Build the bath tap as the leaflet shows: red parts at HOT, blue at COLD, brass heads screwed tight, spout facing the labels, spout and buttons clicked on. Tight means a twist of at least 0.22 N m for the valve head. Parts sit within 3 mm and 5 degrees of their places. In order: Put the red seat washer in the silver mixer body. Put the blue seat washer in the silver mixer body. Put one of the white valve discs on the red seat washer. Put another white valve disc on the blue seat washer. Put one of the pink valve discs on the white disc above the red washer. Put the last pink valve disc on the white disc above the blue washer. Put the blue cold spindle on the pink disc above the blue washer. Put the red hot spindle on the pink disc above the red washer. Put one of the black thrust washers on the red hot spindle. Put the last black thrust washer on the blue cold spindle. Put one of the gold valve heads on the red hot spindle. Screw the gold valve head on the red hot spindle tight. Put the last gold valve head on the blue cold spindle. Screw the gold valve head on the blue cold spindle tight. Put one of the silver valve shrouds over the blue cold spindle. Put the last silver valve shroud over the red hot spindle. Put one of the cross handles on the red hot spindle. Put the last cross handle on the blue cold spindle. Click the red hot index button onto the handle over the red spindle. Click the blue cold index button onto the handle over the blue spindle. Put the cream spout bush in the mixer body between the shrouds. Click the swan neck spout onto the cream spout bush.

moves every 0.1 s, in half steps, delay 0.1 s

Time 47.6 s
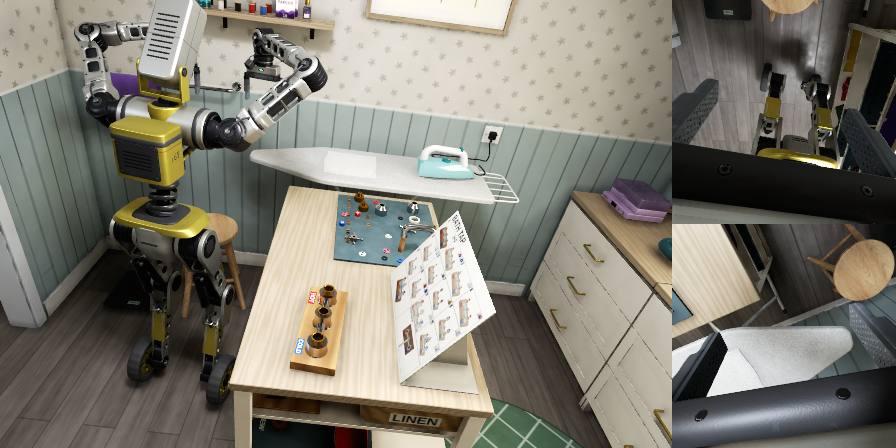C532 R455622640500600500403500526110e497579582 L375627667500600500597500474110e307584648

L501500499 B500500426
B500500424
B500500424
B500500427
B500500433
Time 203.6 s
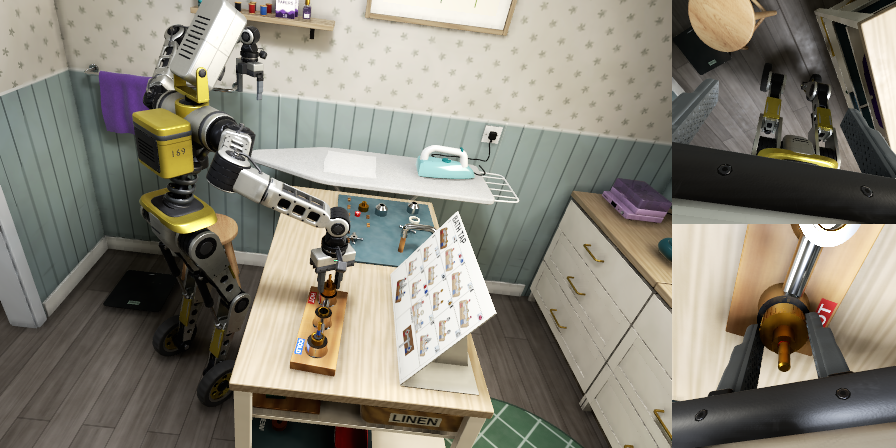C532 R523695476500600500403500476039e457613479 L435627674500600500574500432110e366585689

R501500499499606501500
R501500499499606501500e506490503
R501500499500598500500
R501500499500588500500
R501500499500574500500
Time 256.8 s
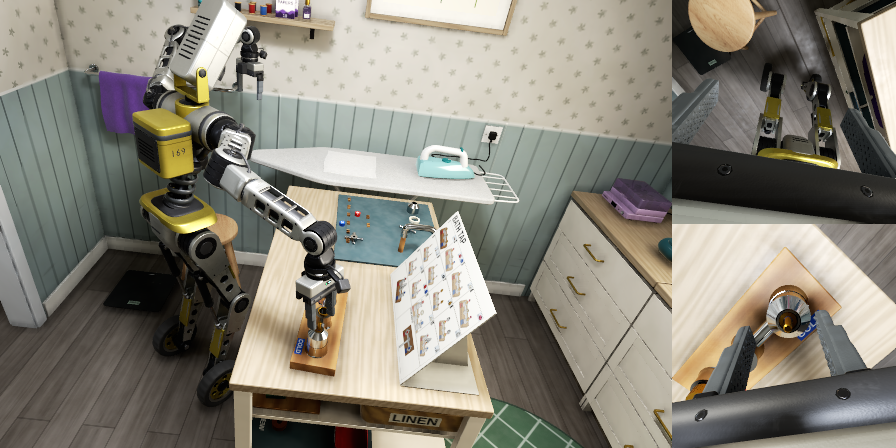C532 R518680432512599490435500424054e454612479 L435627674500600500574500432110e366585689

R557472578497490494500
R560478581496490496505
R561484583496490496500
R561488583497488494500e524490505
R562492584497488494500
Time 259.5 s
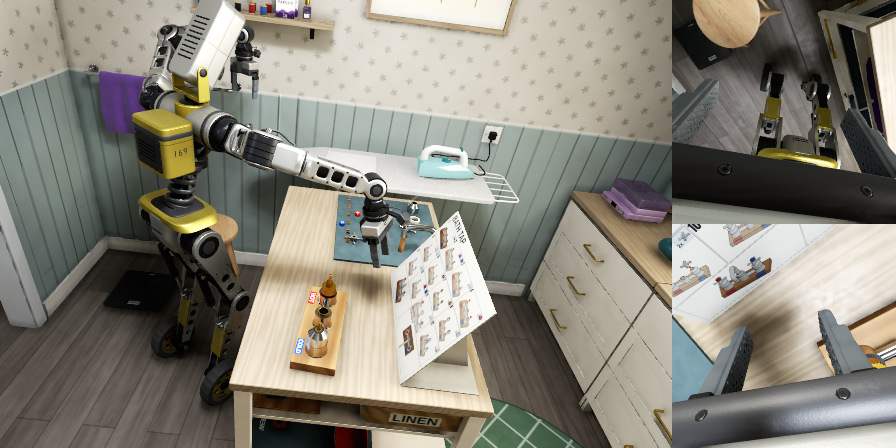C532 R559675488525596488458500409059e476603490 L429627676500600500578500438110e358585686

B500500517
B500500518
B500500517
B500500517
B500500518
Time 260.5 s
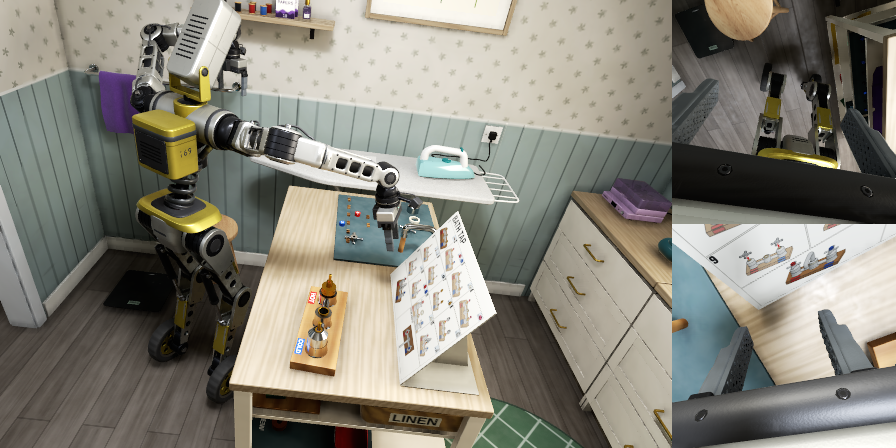C532 R569675509527596492470500405059e487603501 L416627679500600500586500448110e345585680

B500500514
B500500513
B500500512
B500500511
B500500509
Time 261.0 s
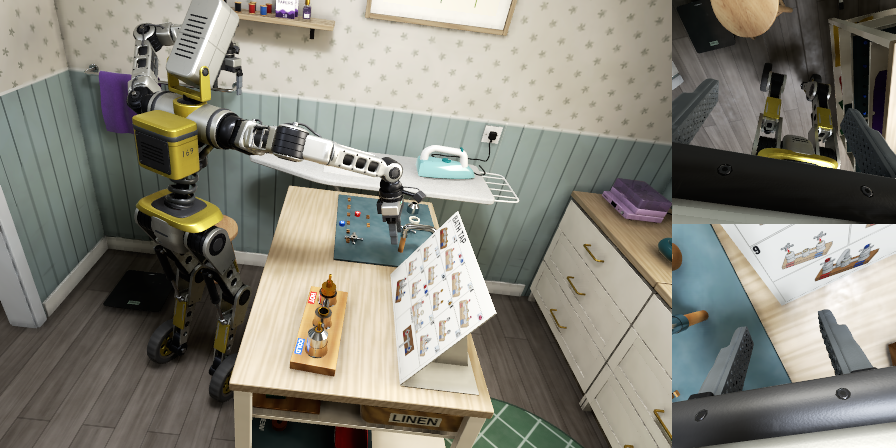C532 R572675517527596493474500403059e490603504 L412627680500600500588500452110e341585678

B500500508
B500500506
B500500504
B500500503
B500500503
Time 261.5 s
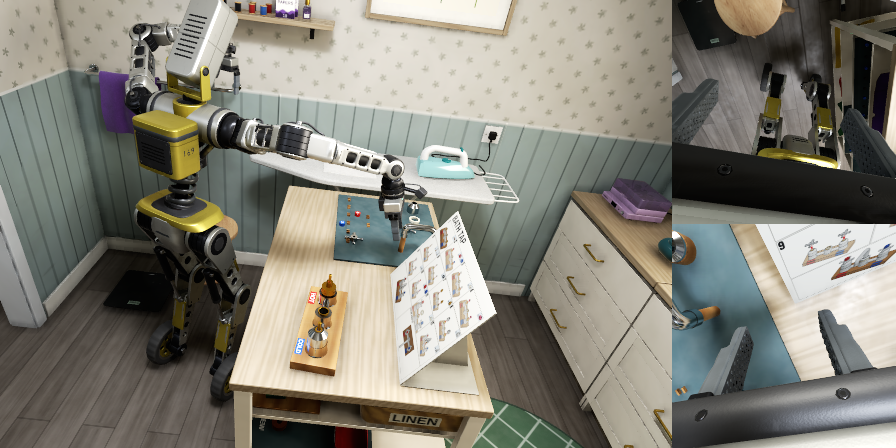C532 R574675522527596494477500403059e492603507 L409627680500600500589500455110e338585676

B500500511
B500500526
R500500503500498500500 L499500501 B500500544
B500500557
R501498504 L497500500 B500500565
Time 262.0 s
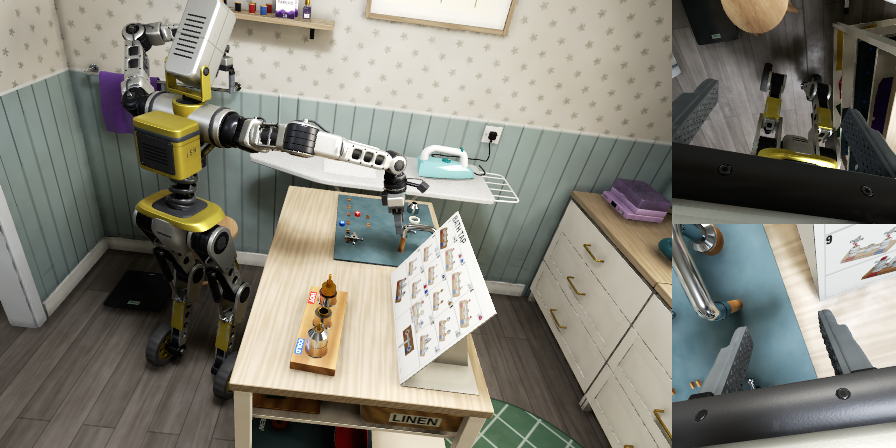C532 R578675535527596496484500401059e497603514 L402627681500600500592500461110e331585672

B500500566
B500500562
B500500552
B500500538
R500502497 B500500520
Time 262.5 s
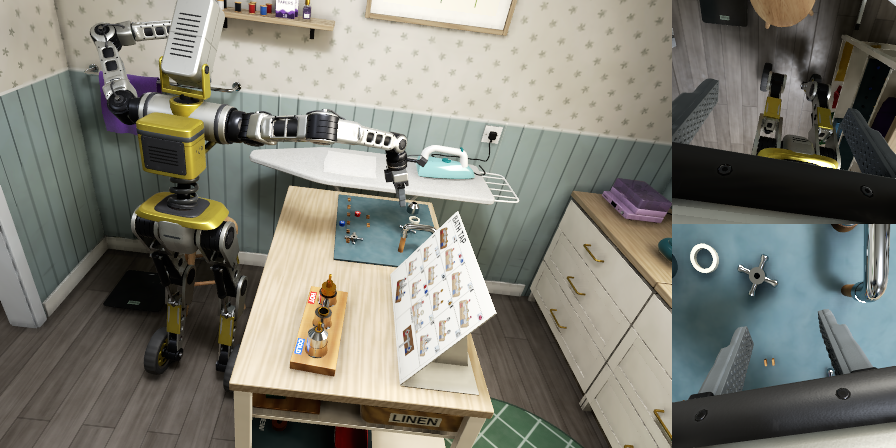C532 R583675578528596502507500400059e510603538 L378627679500600500599500483110e312585654

Re497506494 L503500500
R500500494
R500500497
hold
hold
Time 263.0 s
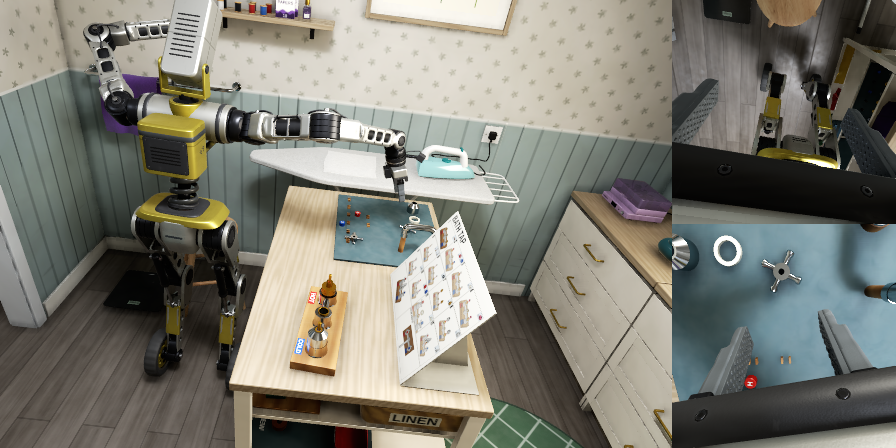C532 R583675583528596503511500401059e511604541 L375627678500600500599500487110e310585651

hold
R503500503
R511494517500498500500
R524492538500496497500
R539508559499494496500
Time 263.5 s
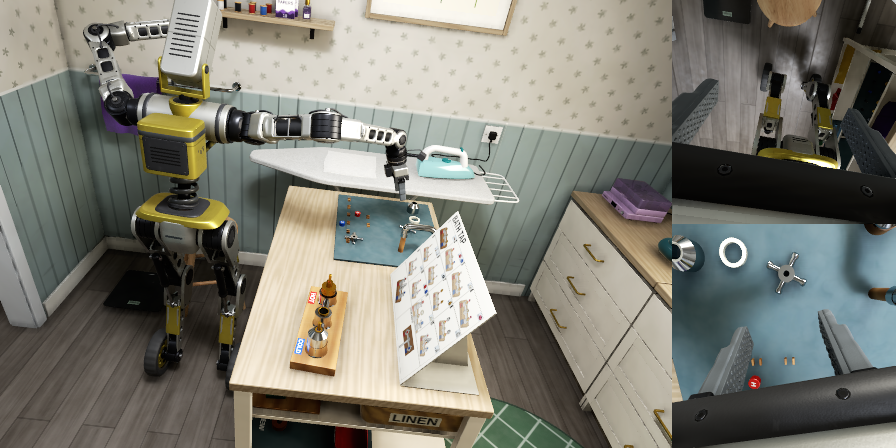C532 R585674586528596504512500401059e512604543 L375627678500600500599500487110e310585651

R551526575500492494500
R555538580502492496500
R555542580500492494500
R553546580502492493500
R551550578502492493500
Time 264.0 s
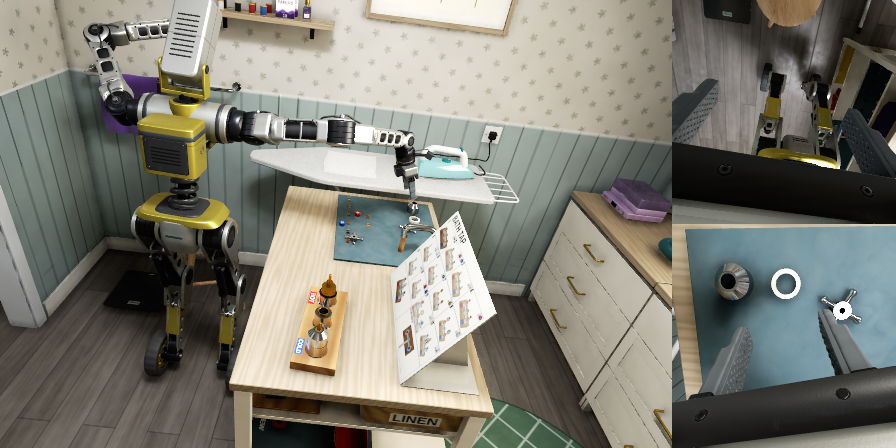C532 R599683608532595506520500402059e525616563 L375627678500600500599500487110e310585651

R549550570500492494500
R542548559502492496500
R527538541
R518528525502498496500
R510518510
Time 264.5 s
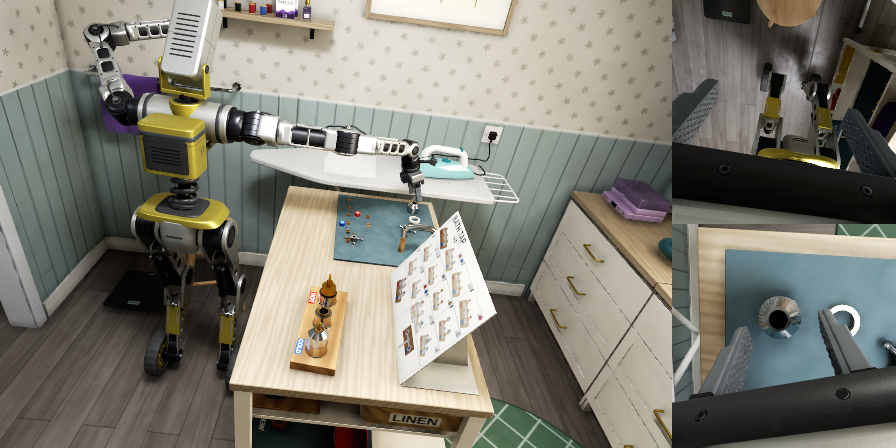C532 R608695622534594509525501403059e529629580 L375627678500600500599500487110e310585651

R505512506
R503508503
R500506503
hold
hold
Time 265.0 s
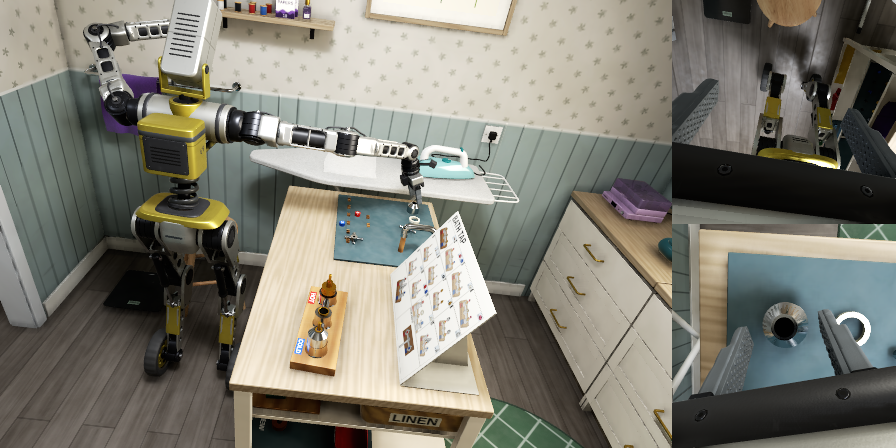C532 R609697623535593509525500403059e529630582 L375627678500600500599500487110e310585651

hold
R503512500
R504528502
R503540503
R501540501499500499500
R500532500
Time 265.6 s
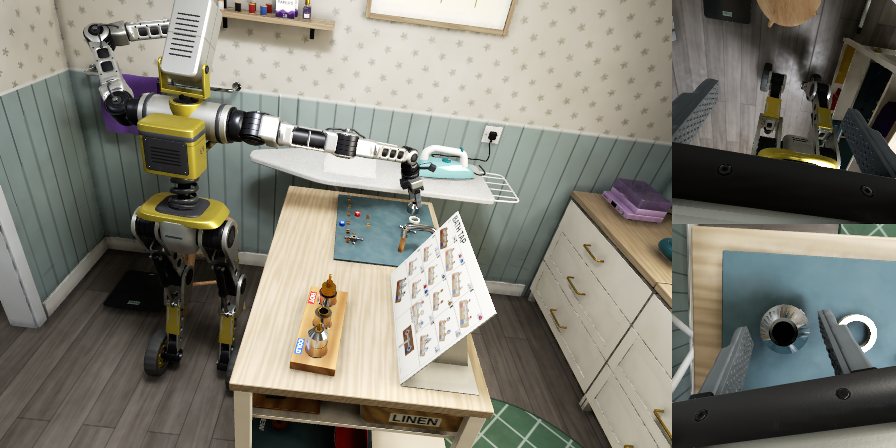C532 R610702623535593509525500403059e529633585 L375627678500600500599500487110e310585651

R500524500
R500516500
R500510500
R500504500
R500502500
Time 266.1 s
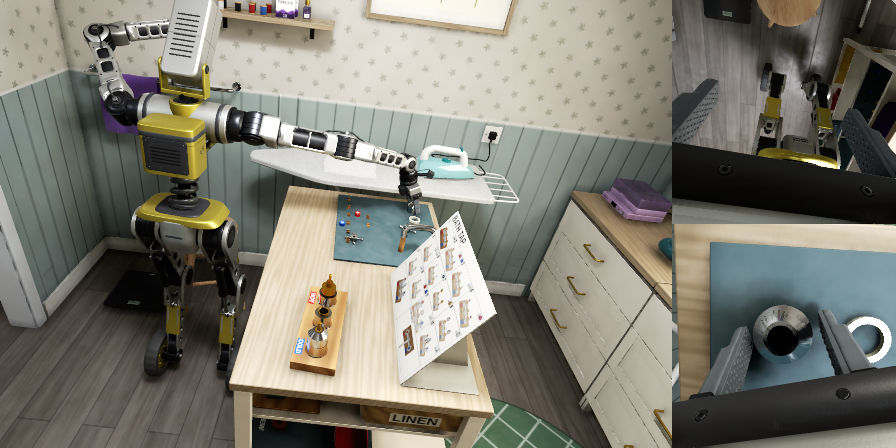C532 R610708623535593509525500403059e529636587 L375627678500600500599500487110e310585651

hold
R500500500500500500481
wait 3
R500500500500500500493
hold
hold
R496478496500496500500
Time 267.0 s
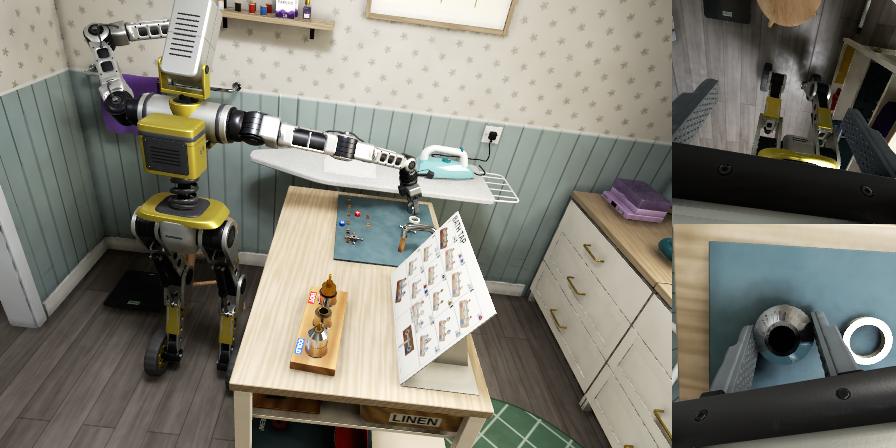C532 R610708623535593509525500403047e529636587 L375627678500600500599500487110e310585651

R486456488500490500500
R473448474500478500500
R456454462501468501500
R449460457501464501500e484432416
R446466454499462501500e477442423
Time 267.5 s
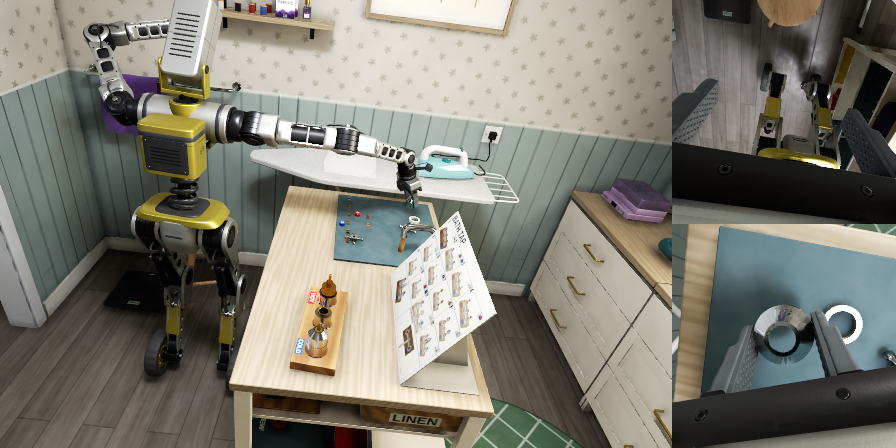C532 R603698617533593515542499409047e527620569 L375627678500600500599500487110e310585651

R446472454500462503500
R446474454501462501500
R448476456501462501500
R446476454500462500500
R446476454499462501500
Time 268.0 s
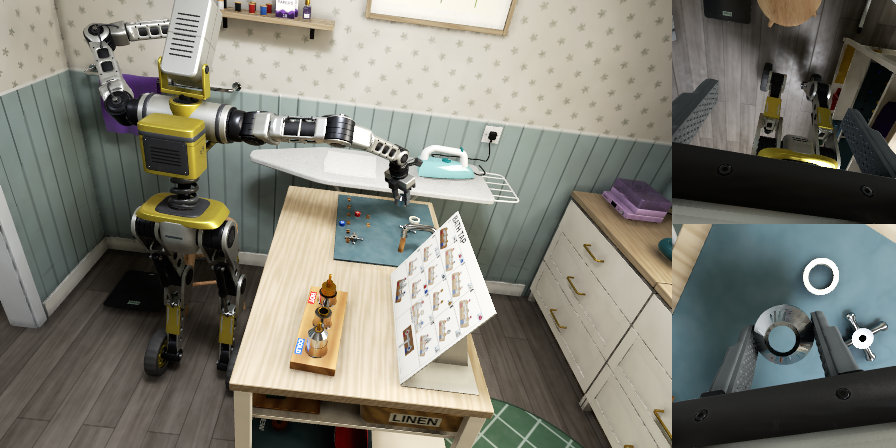C532 R590691606527593524568500426047e521611555 L375627678500600500599500487110e310585651

R448478456499464501500
R448480456501464501500
R446482454501462501500
R449486454500462500500
R452492457500466500500
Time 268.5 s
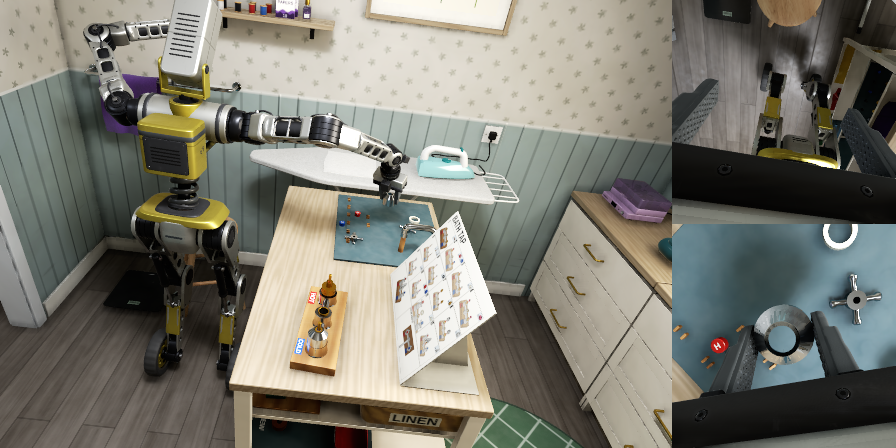C532 R576685594517593532588500453047e510607539 L375627678500600500599500487110e310585651

R461504468499474501500
R474512478499482501500
R489510491
R497504497
hold
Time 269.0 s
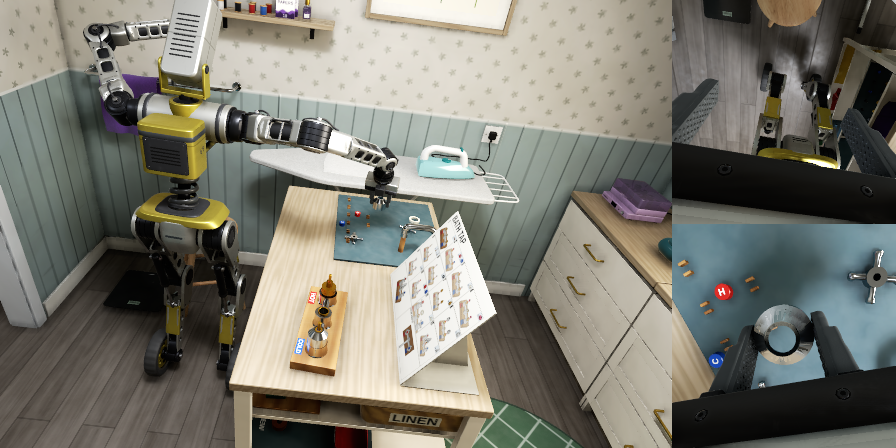C532 R567686586510593534596500473047e504608532 L375627678500600500599500487110e310585651

hold
R500500500 B500500499
B500500496
B500500493
B500500490
B500500487
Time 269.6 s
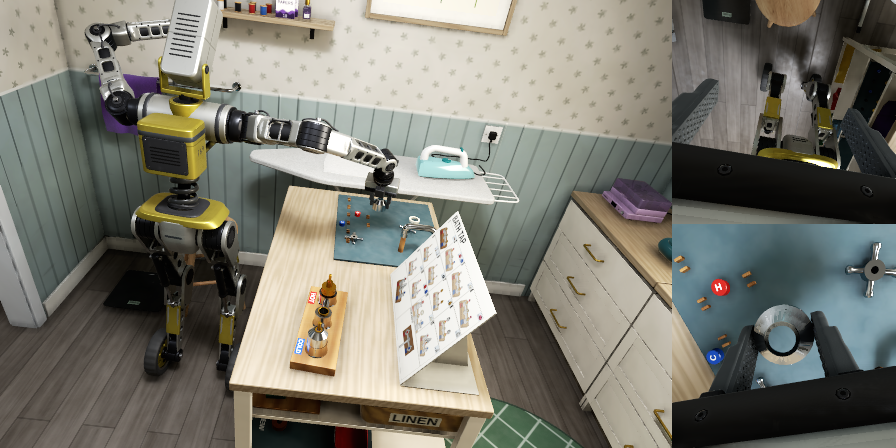C532 R567686583511593534596500471047e503608530 L377627679500600500599500485110e311585653

B500500485
B500500484
B500500484
B500500485
B500500488
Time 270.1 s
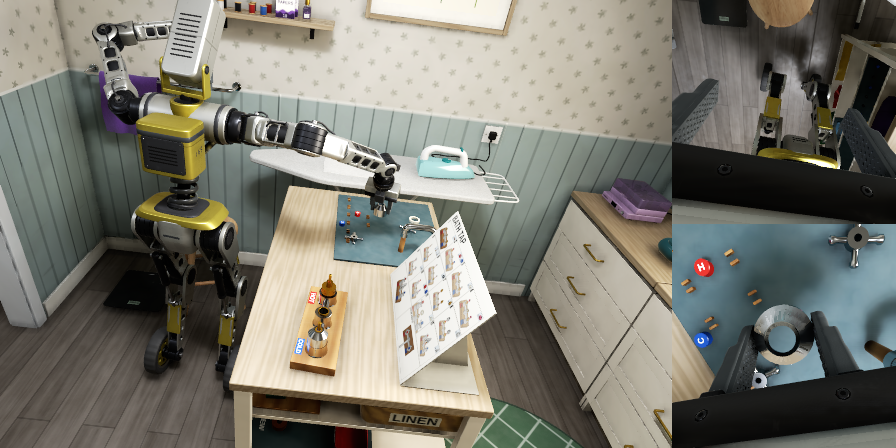C532 R567686574512593533594500466047e501608526 L382627680500600500598500480110e314585657

B500500491
B500500494
hold
hold
B500500499
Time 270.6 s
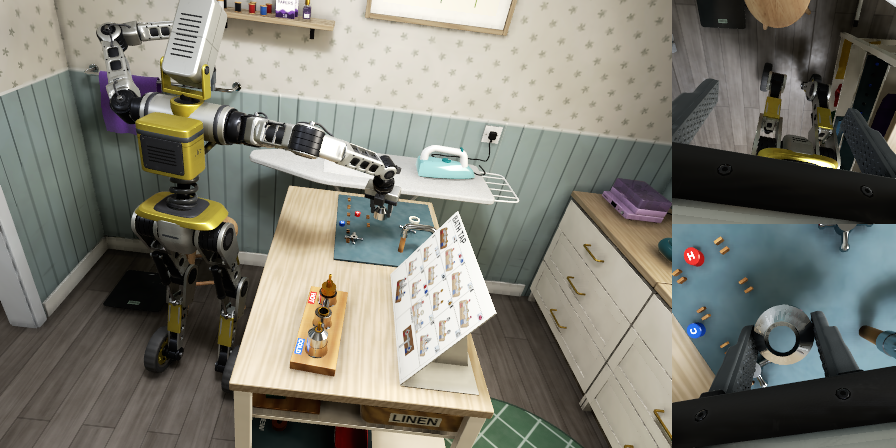C532 R567686570513593533593500464047e499608523 L385627680500600500597500477110e317585659

hold
B500500498
B500500497
B500500496
B500500496
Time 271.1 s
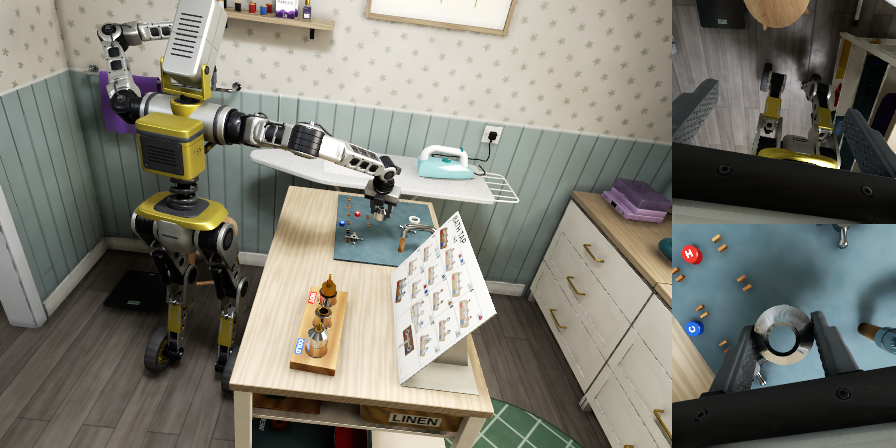C532 R567686569514593533593500463047e499608522 L385627680500600500597500477110e317585660

B500500496
B500500495
B500500494
B500500494
B500500494
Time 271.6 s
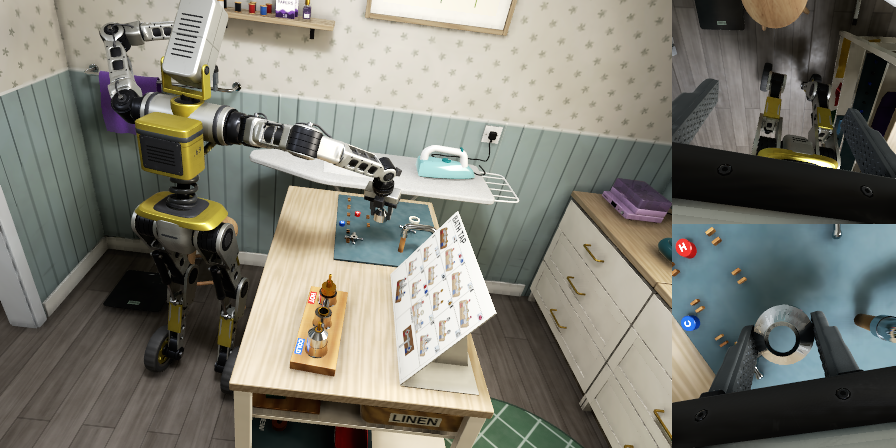C532 R567686565514593533592500461047e498608520 L387627680500600500597500475110e319585661

B500500494
B500500493
B500500492
B500500492
B500500492
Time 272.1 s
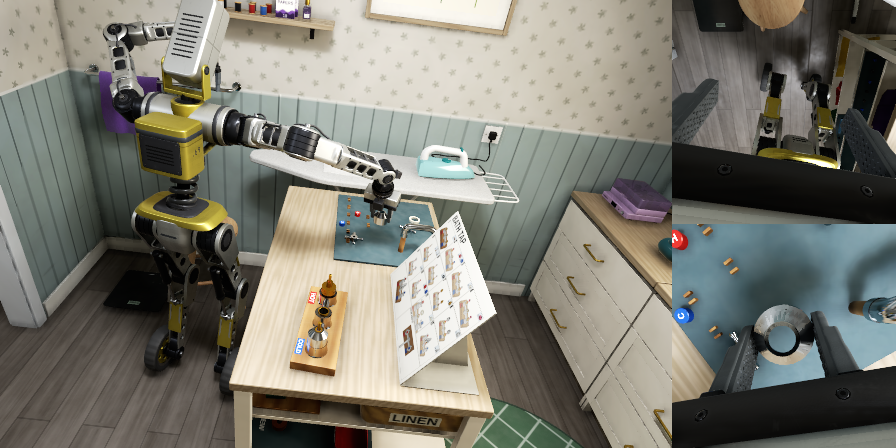C532 R566686561515593532591500459047e496608517 L390627681500600500596500472110e321585663

B500500492
B500500491
B500500491
B500500491
B500500491
